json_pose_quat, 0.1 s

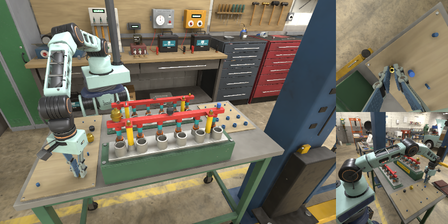R 652 -236 25, -1 -1 -100, -59 -80 1, 12. Base. Camera 1176 -174 567, -72 43 -54, 50 87 3
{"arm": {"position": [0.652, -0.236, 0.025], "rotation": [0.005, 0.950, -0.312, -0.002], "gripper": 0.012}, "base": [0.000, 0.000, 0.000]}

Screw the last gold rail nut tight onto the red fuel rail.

{"arm": {"position": [0.652, -0.236, 0.031], "gripper": 0.008}}
